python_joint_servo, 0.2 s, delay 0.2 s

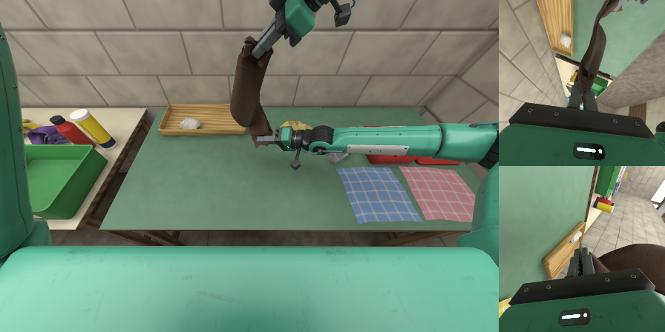R joints 87 49 -111 115 -110 0 -110, 566 -43 213, 34 87 -35, -32 45 83, 4. L joints 141 -9 -121 77 120 -104 156, 555 -20 511, 25 62 -75, -96 4 -28, 7. Torso joints 680. Base. Head 0 54. Camera 128 -1 661, 58 0 -81, 0 -100 0
right.servo_j([1.512, 0.854, -1.930, 2.007, -1.917, 0.006, -1.922])
right.gripper.move(0.004)
left.servo_j([2.469, -0.157, -2.109, 1.346, 2.086, -1.814, 2.727])
left.gripper.move(0.007)
torso.move(0.680)
base.move(0.000, 0.000, 0.000)
head.move(0.002, 0.948)

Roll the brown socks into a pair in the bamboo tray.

right.servo_j([1.591, 0.831, -2.031, 2.001, -1.711, -0.056, -1.638])
right.gripper.move(0.000)
left.servo_j([2.489, -0.115, -2.085, 1.433, 2.071, -1.728, 2.698])
left.gripper.move(0.005)
